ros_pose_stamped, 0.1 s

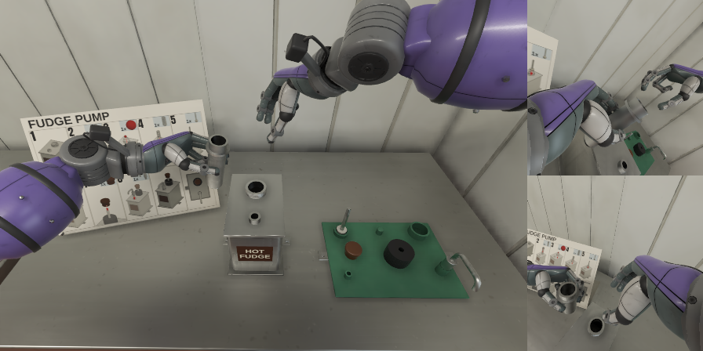R 515 -58 1165, 2 40 -92, 99 11 7, 46, tips 15 16 125, 23 77 126, 6 77 126, -10 40 66. L 505 42 1092, -38 -88 -28, -92 39 0, 24, tips 15 -26 124, 24 -65 125, 6 -65 125, -10 -43 56. Base. Head -6 43. Camera 114 -8 1416, 73 -7 -68, -10 -100 0
right_pose: {position: {x: 0.5151, y: -0.0577, z: 1.1654}, orientation: {x: -0.648, y: -0.734, z: -0.160, w: 0.127}}
right_gripper: {position: 0.0458}
right_thumb: {thumb_x: 0.0155, thumb_y: 0.0163, thumb_z: 0.1246}
right_index: {index_x: 0.0233, index_y: 0.0774, index_z: 0.1257}
right_middle: {middle_x: 0.0064, middle_y: 0.0768, middle_z: 0.1256}
right_ring: {ring_x: -0.0099, ring_y: 0.0401, ring_z: 0.0661}
left_pose: {position: {x: 0.5051, y: 0.0425, z: 1.0922}, orientation: {x: 0.442, y: -0.667, z: 0.330, w: 0.501}}
left_gripper: {position: 0.0243}
left_thumb: {thumb_x: 0.0148, thumb_y: -0.0258, thumb_z: 0.1240}
left_index: {index_x: 0.0241, index_y: -0.0648, index_z: 0.1246}
left_middle: {middle_x: 0.0064, middle_y: -0.0654, middle_z: 0.1252}
left_ring: {ring_x: -0.0102, ring_y: -0.0429, ring_z: 0.0558}
base: {forward: 0.0000, left: 0.0000, turn_left: 0.000}
head: {pan: -0.100, tilt: 0.750}

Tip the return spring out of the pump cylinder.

right_pose: {position: {x: 0.5162, y: -0.0664, z: 1.1556}, orientation: {x: -0.642, y: -0.713, z: -0.218, w: 0.177}}
right_gripper: {position: 0.0463}
right_thumb: {thumb_x: 0.0154, thumb_y: 0.0160, thumb_z: 0.1246}
right_index: {index_x: 0.0233, index_y: 0.0773, index_z: 0.1257}
right_middle: {middle_x: 0.0064, middle_y: 0.0770, middle_z: 0.1257}
right_ring: {ring_x: -0.0099, ring_y: 0.0401, ring_z: 0.0657}
left_pose: {position: {x: 0.4949, y: 0.0753, z: 1.0787}, orientation: {x: 0.465, y: -0.709, z: 0.290, w: 0.444}}
left_gripper: {position: 0.0093}
left_thumb: {thumb_x: 0.0185, thumb_y: -0.0498, thumb_z: 0.1169}
left_index: {index_x: 0.0225, index_y: -0.0533, index_z: 0.1210}
left_middle: {middle_x: 0.0060, middle_y: -0.0534, middle_z: 0.1199}
left_ring: {ring_x: -0.0101, ring_y: -0.0421, ring_z: 0.0562}
base: {forward: -0.0003, left: -0.0002, turn_left: 0.000}
head: {pan: -0.099, tilt: 0.753}
